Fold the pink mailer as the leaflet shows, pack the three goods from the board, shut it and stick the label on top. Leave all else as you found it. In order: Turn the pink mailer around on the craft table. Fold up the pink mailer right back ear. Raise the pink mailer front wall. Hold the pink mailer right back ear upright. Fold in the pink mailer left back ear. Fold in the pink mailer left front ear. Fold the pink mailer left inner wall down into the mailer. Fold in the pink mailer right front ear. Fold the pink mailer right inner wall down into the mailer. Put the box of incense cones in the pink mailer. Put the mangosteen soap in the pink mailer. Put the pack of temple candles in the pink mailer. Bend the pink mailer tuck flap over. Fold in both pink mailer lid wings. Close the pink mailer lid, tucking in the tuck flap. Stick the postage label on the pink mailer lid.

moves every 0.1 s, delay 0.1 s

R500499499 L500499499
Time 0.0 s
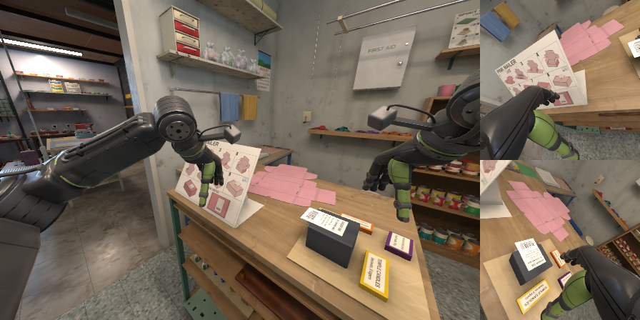C517 R576543328500600500524501597096t515488623i521606624m504606625r487607622l472604602e617530256 L479550352501600500477500403096t515512623i521394624m504394625r487393622l472396602e407536311 E513517

E496510
E485535
E471567
E460592
E457599
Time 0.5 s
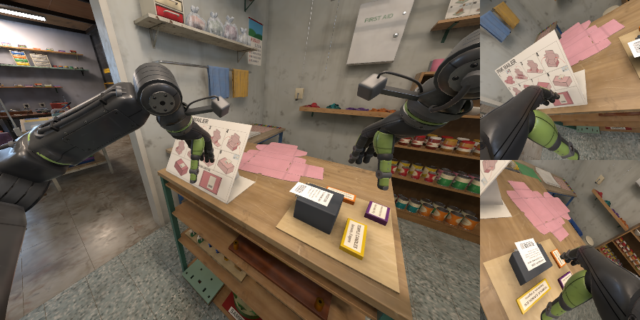C524 R570541333500600499519501598096t515488623i521606624m504606625r487607622l472604602e615528262 L473548351501600500482500402096t515512623i521394624m504394625r487393622l472396602e403533307 E510524

E463585
E476555
hold
hold
hold
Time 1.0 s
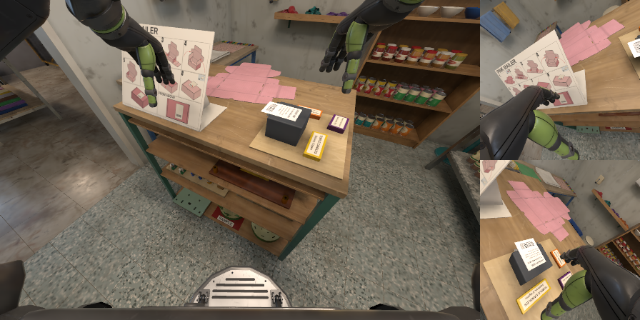C547 R551533348500600499501501600096t515488623i521606624m504606625r487607622l472604602e608520287 L452541349501600500500500400096t515512623i521394624m504394625r487393622l472396602e391526292 E500548

hold
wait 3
R500496499 L500496499
R500491499e500492500 L500491499e500493500
R499486499e500486500 L500486499e499486500
R499481499e501482500 L500482499e499482500
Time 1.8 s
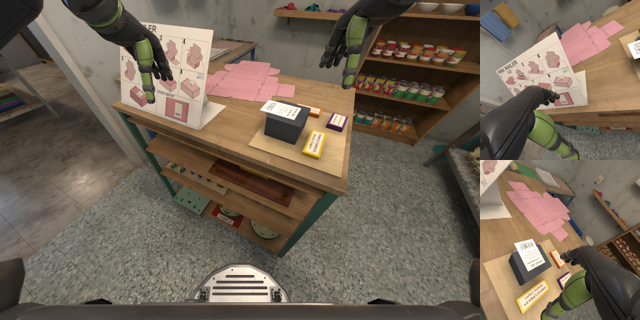C548 R551533348500600499501501600096t515488623i521606624m504606625r487607622l472604602e607521287 L452540349501600500500500400096t515512623i521394624m504394625r487393622l472396602e391526292 E500548

R500478499e500480500 L499478499e500480500
R500473499e499477500 L500473499e501477500
R500475498e499478500 L500474498e501477500
R500478498e500480500 L500477498e500479500
R500480499e500481500 L500480499e500481500
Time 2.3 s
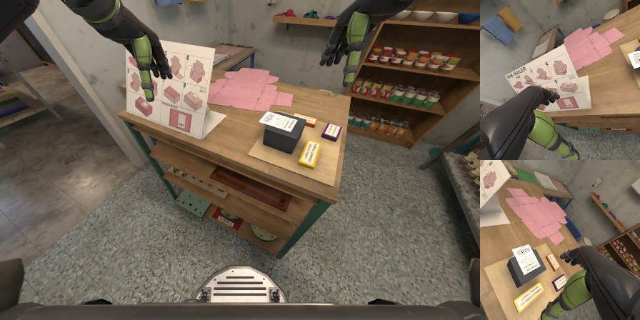C548 R551531348500600499501501600096t515488623i521606624m504606625r487607622l472604602e607520287 L451539348501600500500500400096t515512623i521394624m504394625r487393622l472396602e391526292 E500548

R500480499e500481500 L500481500e500482500
R500480499e500481500 L500480499e500482501
R500480499e500481500 L500480499e500481500
R500481499e500482500 L500481499e500481500
R500481498e500482501 L500481499e500482500
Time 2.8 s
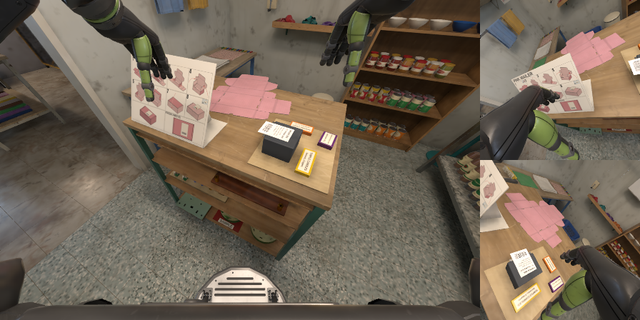C548 R551531348500600499501501600096t515488623i521606624m504606625r487607622l472604602e607519287 L452539349501600500500500400096t515512623i521394624m504394625r487393622l472396602e391525292 E500548

R500479498e500481501 L500479498e500481500
R500480499e500481500 L500480498e500481500
R500480499e500481500 L500480499e500481500
R500479499e500481500 L500479499e500481500
R500480499e500481501 L500479499e500481501
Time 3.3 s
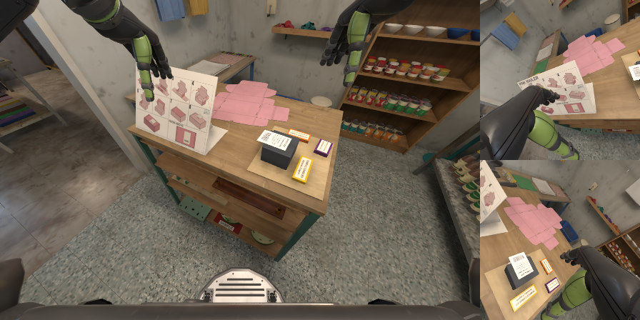C548 R551531348500600499501501600096t515488623i521606624m504606625r487607622l472604602e607520287 L452539348501600500500500400096t515512623i521394624m504394625r487393622l472396602e391526292 E500548

R500480499e500480501 L500479499e500480500
R500478499e500479500 L500479499e500480500
R500478498e500480500 L499479498e500481500
R499480498e500481501 L499480498e500481500
R500482498e501482500 L500482499e499482500
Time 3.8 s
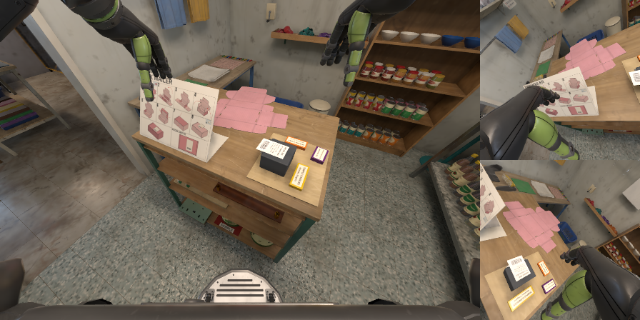C548 R551531348500600499501501600096t515488623i521606624m504606625r487607622l472604602e607520287 L451539348501600500500500400096t515512623i521394624m504394625r487393622l472396602e391526292 E500548

R500486499e502484500 L500486499e499484500
R500492499e501490500 L500492499e499490500
hold
L500499498
hold
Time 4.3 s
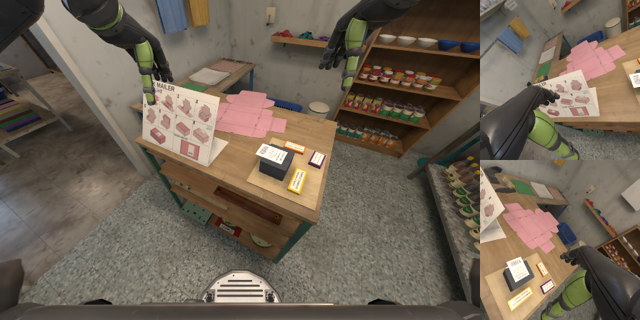C548 R551533348500600499501501600096t515488623i521606624m504606625r487607622l472604602e608520286 L451541348501600500500500400096t515512623i521394624m504394625r487393622l472396602e390526291 E500548

hold
hold
B500499501
B499496504
B496490509
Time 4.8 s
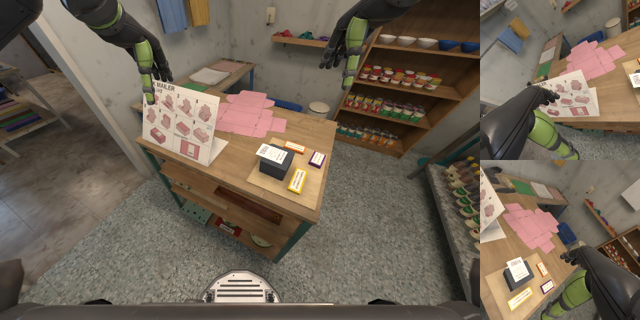C548 R551533348500600499501501600096t515488623i521606624m504606625r487607622l472604602e608520286 L451540348501600500500500400096t515512623i521394624m504394625r487393622l472396602e390525292 E500548

B494484515
B493478520
B491473525
B489467530
B488462535
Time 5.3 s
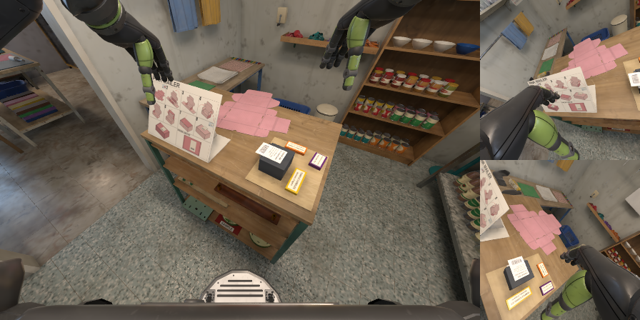C548 R551533347500600499501501600096t515488623i521606624m504606625r487607622l472604602e607520286 L452540348501600500500500400096t515512623i521394624m504394625r487393622l472396602e390525293 E500548

B487458540
B485454544
B484449547
B483445551
B483442554
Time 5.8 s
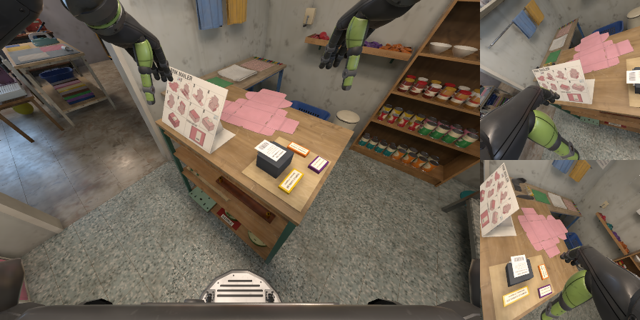C548 R551533348500600499501501600096t515488623i521606624m504606625r487607622l472604602e607520285 L452540348501600500500500400096t515512623i521394624m504394625r487393622l472396602e389525295 E500548

B482439556
B481437558
B481436560
B481434561
B480432563
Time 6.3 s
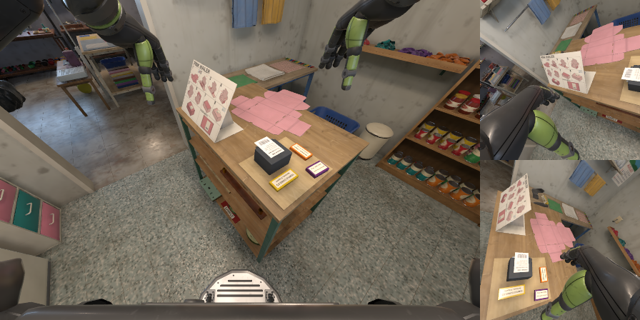C548 R551533348500600499501501600096t515488623i521606624m504606625r487607622l472604602e605520286 L451540349501600500500500400096t515512623i521394624m504394625r487393622l472396602e388526296 E500548

B480433563
B480433562
B480434561
B481436560
B482437558
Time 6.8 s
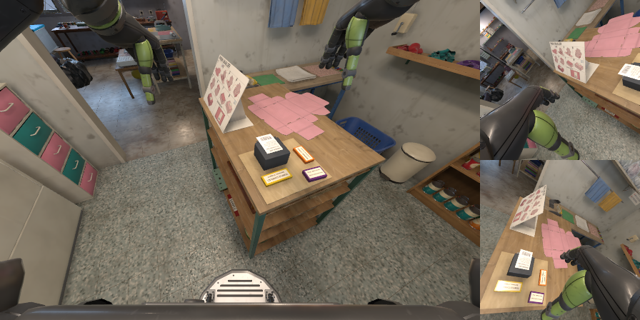C548 R551533348500600499501501600096t515488623i521606624m504606625r487607622l472604602e605520286 L451540349501600500500500400096t515512623i521394624m504394625r487393622l472396602e388526296 E500548

B482439556
B482442554
B483446551
B484450547
B486454543
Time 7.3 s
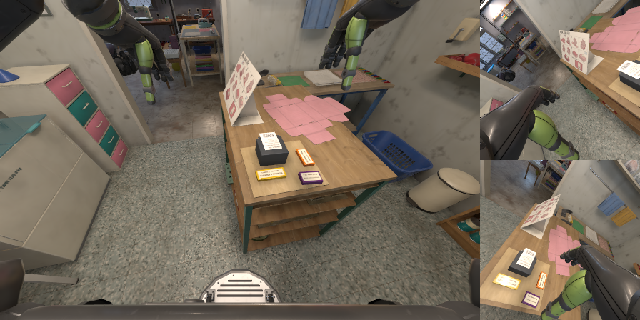C548 R551533348500600499501501600096t515488623i521606624m504606625r487607622l472604602e605520286 L451540349501600500500500400096t515512623i521394624m504394625r487393622l472396602e388526295 E500548

B487458539
B488463535
B489468530
B491473525
B493479520
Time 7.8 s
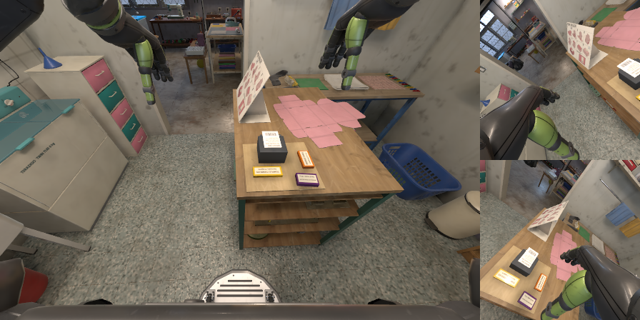C548 R551533348500600499501501600096t515488623i521606624m504606625r487607622l472604602e606520286 L451540349501600500500500400096t515512623i521394624m504394625r487393622l472396602e389526293 E500548

B495485515
B497490509
hold
B499498502
B498496503
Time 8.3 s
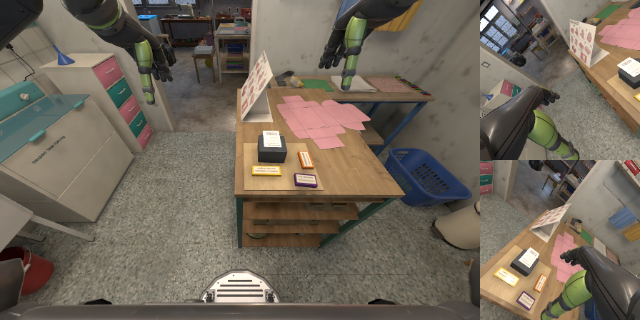C548 R550533348500600499501501600096t515488623i521606624m504606625r487607622l472604602e607520287 L451540349501600500500500400096t515512623i521394624m504394625r487393622l472396602e390526292 E500548

B496492506
B495488509
B494485511
B492481513
B491478516
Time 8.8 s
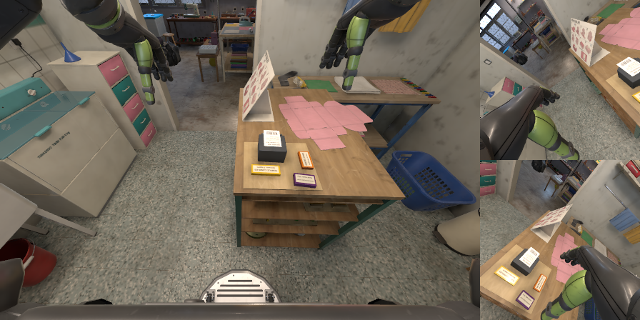C548 R551533347500600499501501600096t515488623i521606624m504606625r487607622l472604602e607520286 L452540348501600500500500400096t515512623i521394624m504394625r487393622l472396602e390525292 E500548

B490475519
B489472521
B487468523
B486465526
B485462528
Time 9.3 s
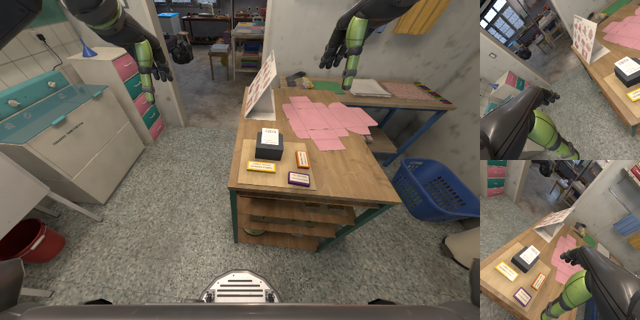C548 R551533348500600499501501600096t515488623i521606624m504606625r487607622l472604602e607520286 L452540348501600500500500400096t515512623i521394624m504394625r487393622l472396602e390525293 E500548

B484459530
B483457532
B482455534
B481452536
B480448538
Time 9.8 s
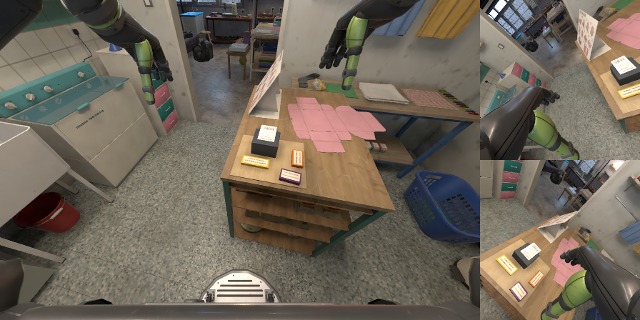C548 R551533348500600499501501600096t515488623i521606624m504606625r487607622l472604602e606520286 L451540348501600500500500400096t515512623i521394624m504394625r487393622l472396602e389525294 E500548

B479446539
B478444541
B478442542
B478440544
B477439545
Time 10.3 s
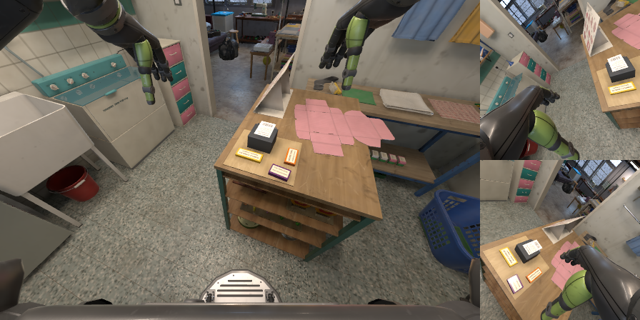C548 R551533348500600499501501600096t515488623i521606624m504606625r487607622l472604602e608520287 L452540348501600500500500400096t515512623i521394624m504394625r487393622l472396602e390525292 E500548

B476437546
B475436547
B475434548
B475433549
B475432550
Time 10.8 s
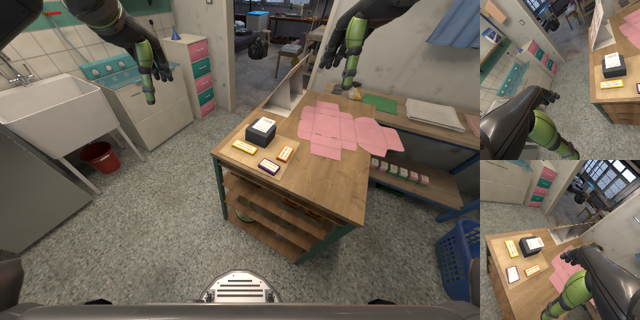C548 R551533348500600499501501600096t515488623i521606624m504606625r487607622l472604602e605520286 L452540348501600500500500400096t515512623i521394624m504394625r487393622l472396602e388525295 E500548

B475432551
B475432550
B474431550
B474431551
B474431551
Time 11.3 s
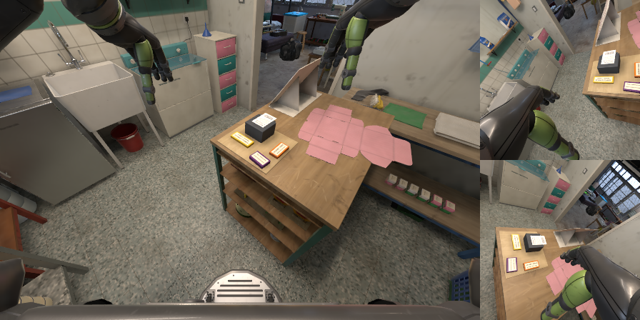C548 R551533348500600499501501600096t515488623i521606624m504606625r487607622l472604602e605520286 L451540349501600500500500400096t515512623i521394624m504394625r487393622l472396602e388525296 E500548

B474431550
B474431550
B475432550
B475433549
B475434549
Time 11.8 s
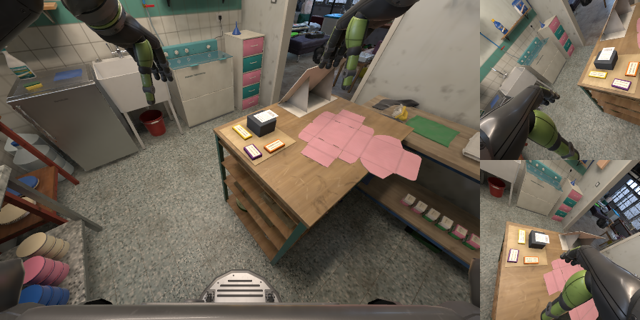C548 R551533348500600499501501600096t515488623i521606624m504606625r487607622l472604602e605520287 L451540349501600500500500400096t515512623i521394624m504394625r487393622l472396602e388526296 E500548

B476435548
B476436547
B476438545
B477440544
B478441543
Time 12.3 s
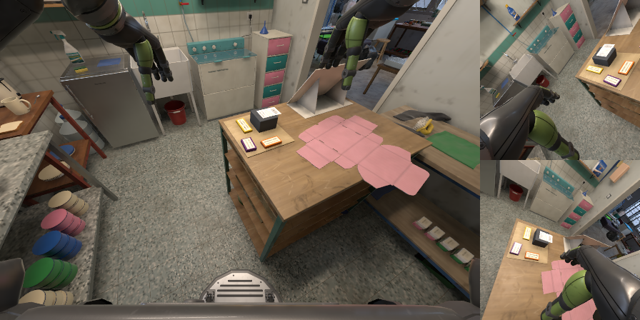C548 R551533348500600499501501600096t515488623i521606624m504606625r487607622l472604602e605520287 L451540349501600500500500400096t515512623i521394624m504394625r487393622l472396602e388526295 E500548

B478442543
B479445540
B480448538
B481450537
B481452536
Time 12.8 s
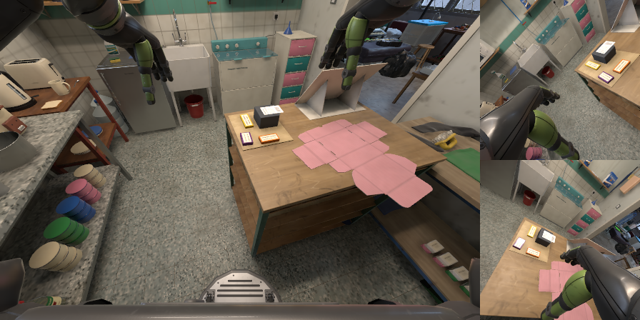C548 R551533348500600499501501600096t515488623i521606624m504606625r487607622l472604602e605520287 L451540349501600500500500400096t515512623i521394624m504394625r487393622l472396602e388525295 E500548

B482455533
B483458531
B484461529
B486464527
B487466525
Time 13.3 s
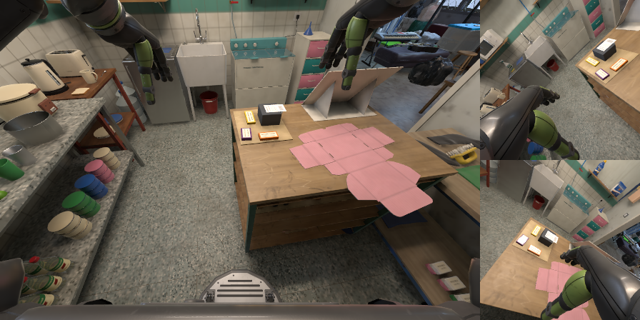C548 R551533348500600499501501600096t515488623i521606624m504606625r487607622l472604602e606520287 L451540348501600500500500400096t515512623i521394624m504394625r487393622l472396602e388525294 E500548

B488469523
B489473520
B490476517
B491479515
B493483513
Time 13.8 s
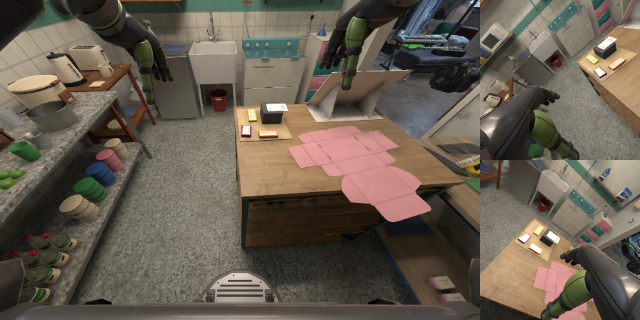C548 R551533348500600499501501600096t515488623i521606624m504606625r487607622l472604602e606520287 L451540348501600500500500400096t515512623i521394624m504394625r487393622l472396602e389525293 E500548

B494487510
B496490508
B497493506
B499496503
B499497500
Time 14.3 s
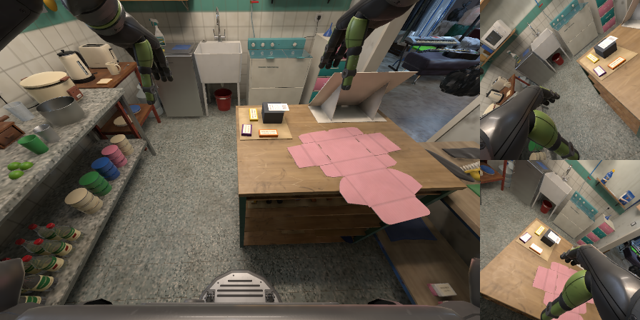C548 R551533348500600499501501600096t515488623i521606624m504606625r487607622l472604602e607520287 L451540348501600500500500400096t515512623i521394624m504394625r487393622l472396602e390525292 E500548

B500494499
B500488500
B500481501
B500474500
B500468500
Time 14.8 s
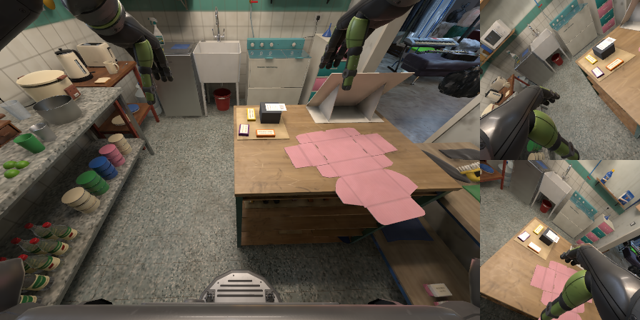C548 R551533348500600499501501600096t515488623i521606624m504606625r487607622l472604602e608520286 L452540348502600500500500400096t515512623i521394624m504394625r487393622l472396602e390525292 E500548

B500463500
B500459500
B500454500
B500450500
B500446500
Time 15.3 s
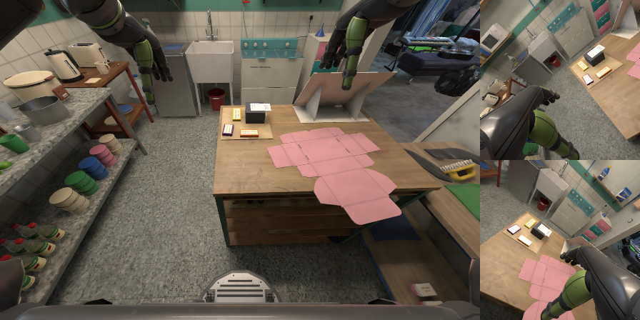C548 R551533348500600499501501600096t515488623i521606624m504606625r487607622l472604602e605520286 L452540348501600500500500400096t515512623i521394624m504394625r487393622l472396602e388525292 E500548

B500442500
B500440500
B500438500
B500436500
B500435500
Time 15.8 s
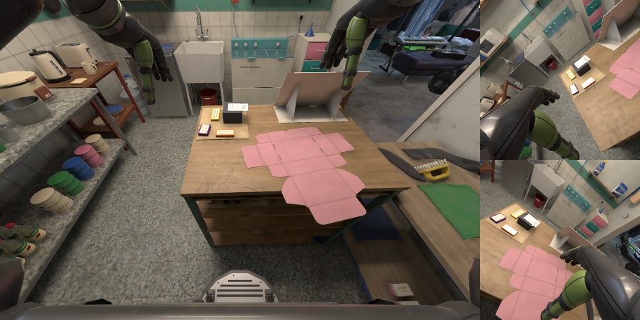C548 R551533348500600499501501600096t515488623i521606624m504606625r487607622l472604602e604520286 L452540348501600500500500400096t515512623i521394624m504394625r487393622l472396602e387525292 E500548

B500435500
B500436500
B500437500
B500438500
B500440500
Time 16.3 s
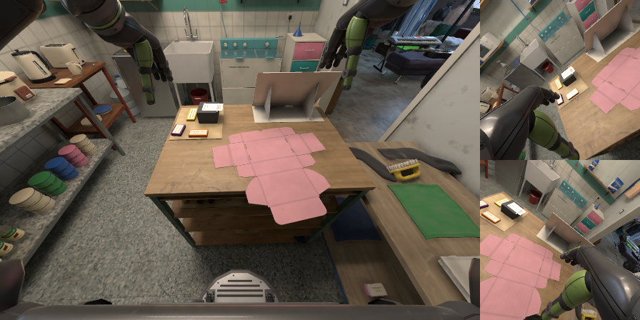C548 R551533348500600499501501600096t515488623i521606624m504606625r487607622l472604602e604520287 L451540348501600500500500400096t515512623i521394624m504394625r487393622l472396602e386525291 E500548

B500442500
B500446500
B500450500
B500455500
B500459500
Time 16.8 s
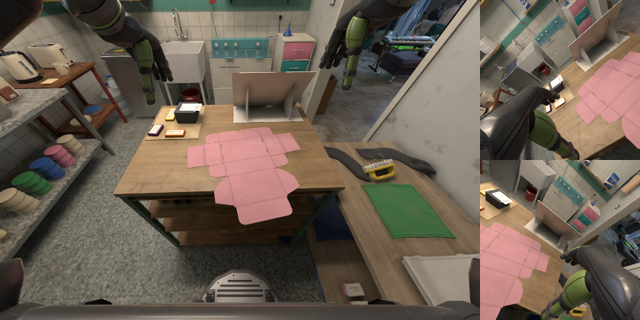C548 R551533348499600499501501600096t515488623i521606624m504606625r487607622l472604602e604520287 L451540348501600500500500400096t515512623i521394624m504394625r487393622l472396602e387525291 E500548

B500463500
B500469500
B500476500
B500482500
B500487500
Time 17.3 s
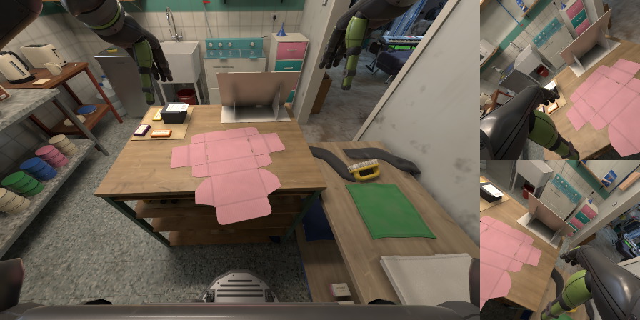C548 R550533348499600499501501600096t515488623i521606624m504606625r487607622l472604602e605520287 L451540348501600500500500400096t515512623i521394624m504394625r487393622l472396602e388525291 E500548

B500494500
hold
hold
hold
R499500499500500501500
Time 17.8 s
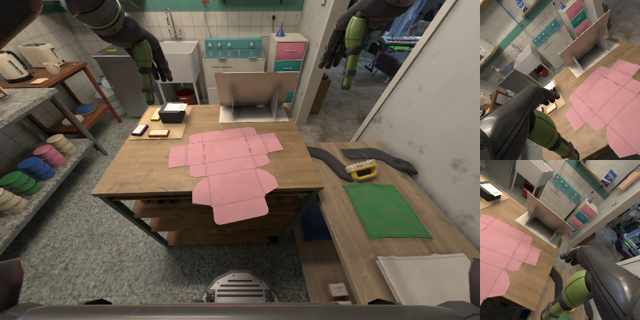C548 R551533348500600499501501600096t515488623i521606624m504606625r487607622l472604602e608520287 L451540348501600500500500400096t515512623i521394624m504394625r487393622l472396602e390526291 E500548

R496502499499500504500
R491505499498501507500
R485507499496501511500
R478509498495501515500e500505503
R473510497493502518500e501505502
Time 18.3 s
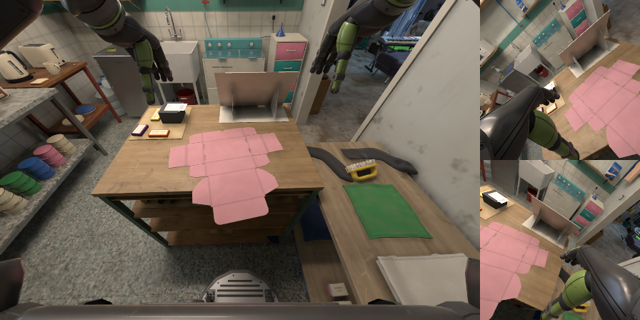C548 R545536348486599495502505600096t515488623i521606624m504606625r487607622l472604602e607522288 L451540348501600500500500400096t515512623i521394624m504394625r487393622l472396602e390525292 E500548

R470509495491504521500e501507503
R467509494488505525500e501511505
R465507494485507529500e501513505
R463504493481509531500e501515506
R462500493477511533500e501515506
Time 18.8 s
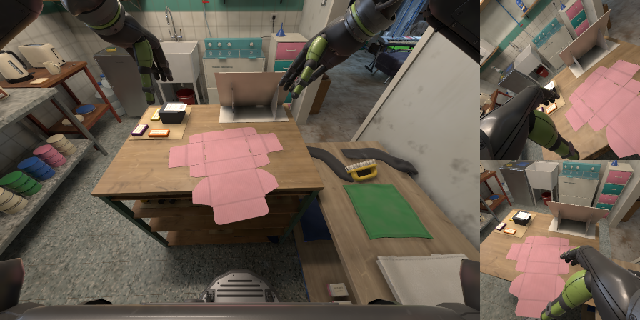C548 R525540345443579479504529596096t515488623i521606624m504606625r487607622l472604602e608526289 L451540348501600500500500400096t515512623i521394624m504394625r487393622l472396602e390525291 E500548

R463495494472513536500e502514504
R467490497467515537500e502517504
R472486501463517538500e502521505
R479483508458519538500e502520504
R486483516453519539500e502520503
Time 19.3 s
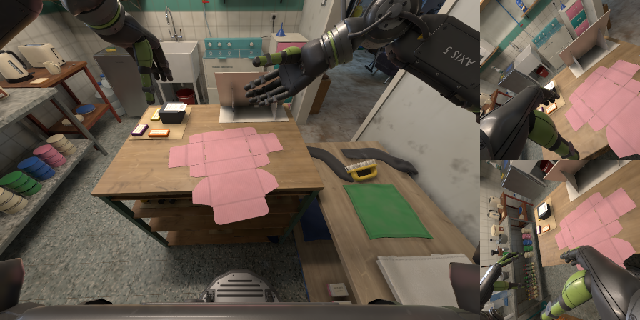C548 R505533344403506476489578562096t515488623i521606624m504606625r487607622l472604602e609535292 L451540348501600500500500400096t515512623i521394624m504394625r487393622l472396602e390525291 E500548

R494487524449520539500e502523503
R502491533445520539500e501522503
R509497541442520540500
R515506548440521541500
R519512551442521541500
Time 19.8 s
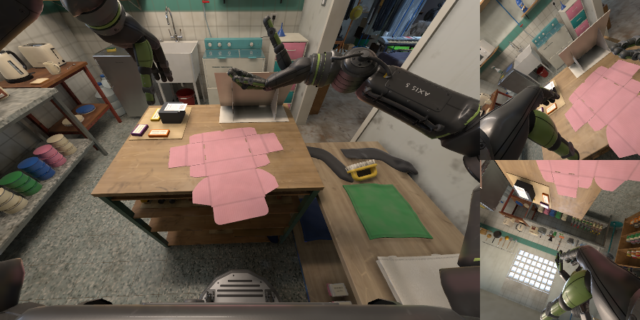C548 R505526362424446536440580494096t515488623i521606624m504606625r487607622l472604602e609546294 L451540348501600500500500400096t515512623i521394624m504394625r487393622l472396602e390525291 E500548

R521519552445520540500
R521527550449520539500
R520536544451521538500
R520545536452522537500
R518553528454522535500e486515510
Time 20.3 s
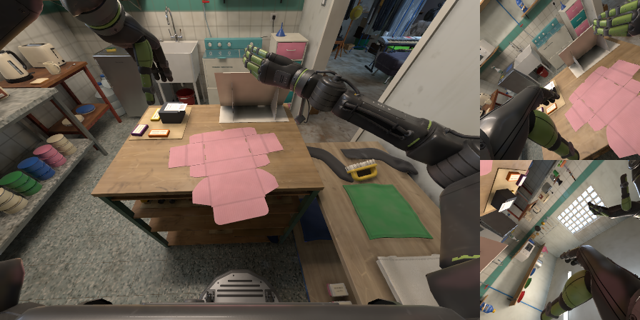C548 R519541392486486598401495485096t515488623i521606624m504606625r487607622l472604602e605556298 L451540348501600500500500400096t515512623i521394624m504394625r487393622l472396602e390525291 E500548

R516559519456523534500e486515509
R513563509457524532500e486515508
R510564499459524529500
R508560492462524525500
R507553488466523520500
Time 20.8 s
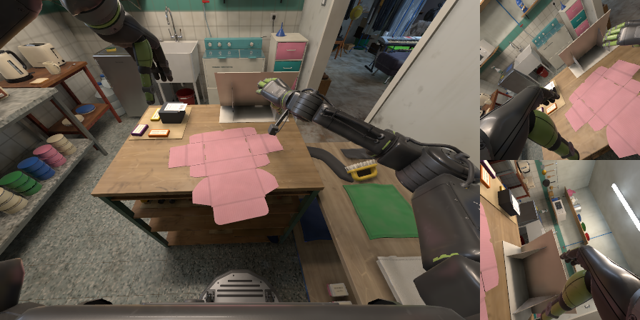C548 R528582399511572569435452559096t515488623i521606624m504606625r487607622l472604602e598565302 L451540348501600500500500400096t515512623i521394624m504394625r487393622l472396602e390525291 E500548

R508544486470522514500
R509534486474520509500
R511525487478517505500e488507505
R512517488482514502500e488508504
R511512489484511501500e489506504
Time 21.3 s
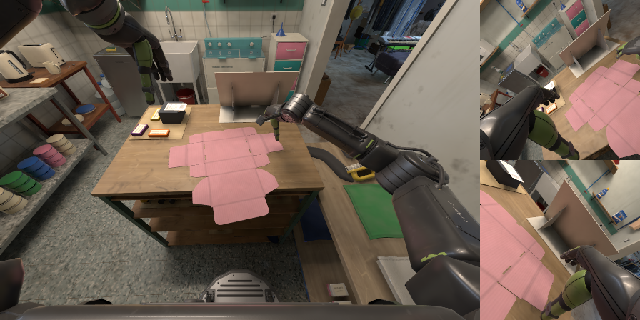C548 R533604390510597521474483595096t515488623i521606624m504606625r487607622l472604602e591571305 L451540348501600500500500400096t515512623i521394624m504394625r487393622l472396602e390525291 E500548

R510508490486509500500e490504504
R508506491488506499500e490503504
R507503491490505499500e492502503
R505502492492504499500e493501503
R504502494494502499500e495501502
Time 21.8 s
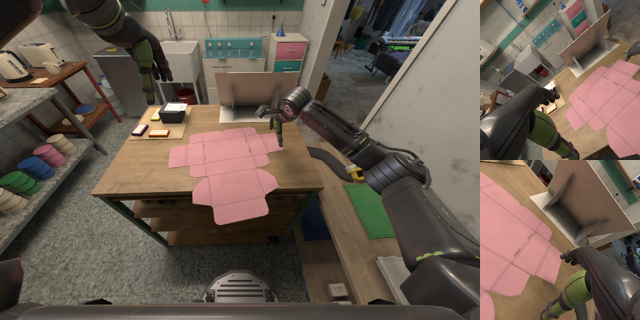C548 R538608385511599495488506599096t515488623i521606624m504606625r487607622l472604602e587573307 L452540348501600500500500400096t515512623i521394624m504394625r487393622l472396602e390525291 E500548

R503500496497501499500e497501501
Re497501501
hold
R500499499
hold
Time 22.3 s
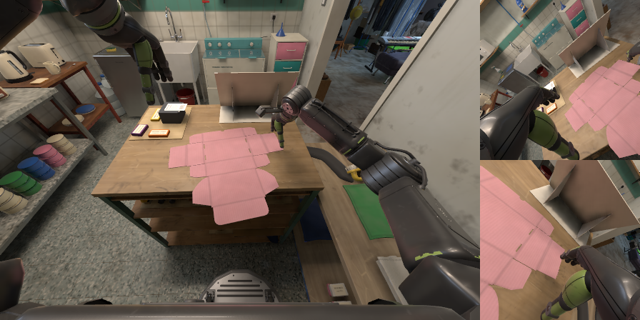C548 R539609383512599491489510599096t515488623i521606624m504606625r487607622l472604602e585574307 L451540348501600500500500400096t515512623i521394624m504394625r487393622l472396602e390525291 E500548

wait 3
R501498498
R501498497
R501498498
hold
hold
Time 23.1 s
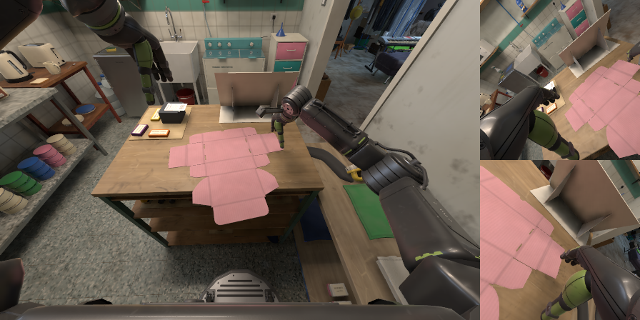C548 R539609383512599491489510599096t515488623i521606624m504606625r487607622l472604602e586574307 L451540348501600500500500400096t515512623i521394624m504394625r487393622l472396602e390525291 E500548

R500504499t500505501i500495501m500494500r500494500l500496502 L493506519499501502500t500495501i500505501m500506500r500506500l500504502
R500509499t500512501i500488501m500488500r500488500l500491505 L485513539498502505500t500489501i500512501m500512500r500512500l500509505
R500513499499500500500t500512501i500486501m500488500r500488500 L483517547498502506500t500488501i500514501m500512500r500512500l500508504
R501512499t500513500i500488500m500488500r500488500l500494503 L483517547498502506500t500487500i500512500m500512500r500512500l500506503
R501511499t500512500i500489500m500488500r500488500l501492503 L483517546498502506500t500488500i500511500m500512500r500512500l501508503
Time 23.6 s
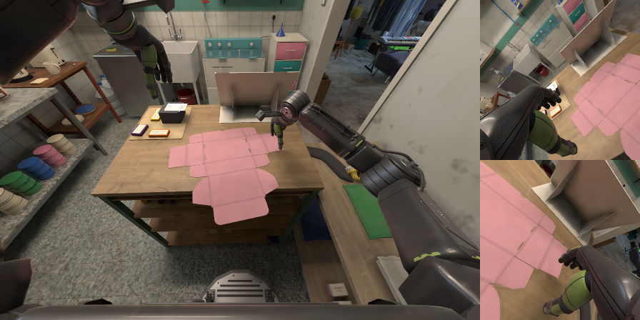C548 R539613383512599490489511599079t515499624i521593626m504595625r488595622l472596606e585576306 L445546364494600496498496400079t515501624i521407626m504405625r488405622l472404606e393528295 E500548

R501510499t500513500i500489500m500488500r500488500l501490502 L483515545499502506500t500488500i500511500m500512500r500512500l501508503e520503516
R500510498t500513500i500489500m500488500r500488500l501490502 L484517543499502506500t500487500i500511500m500512500r500512500l501510502e522503516
R500510498500500501500t500511500i500489500m500488500r500488500l500487500 L485519541499501505500t500488500i500511500m500512500r500512500l500513501e524506517
R500510499t500510500i500489500m500488500r500488500l500488500 L486523537500501505500t500490500i500511500m500512500r500512500
R501509499t500508500i500495500m500495500r500495500l500489500 L488526533500502505500t500492500i500505500m500505500r500505500l499509499
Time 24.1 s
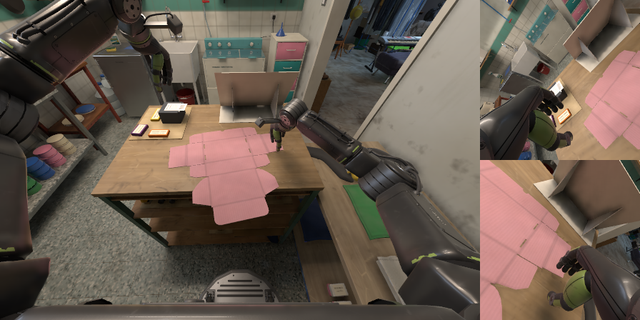C548 R539619383511599490489511599047t515516624i521578626m504578625r488578622l473583609e585578305 L436556386485599493495492400047t515484624i521422626m504422625r488422622l473417610e404530304 E500548

R500507499t500502500i500496500m500496500r500496500l500495500 L490530528499502504500t500498500i500504500m500504500r500504500l500502499
R500506499t500502500m500498500 L491533523500501503500t500497500l500503500
R500505498t500506499i500494499m500496499 L493537518t500498499i500504499l500503500
R500504498t500502500i500499500m500499500 L495541514500501502500t501488497i500508498m500505499
R500502499 L497544509t500499500i501500500m500501500
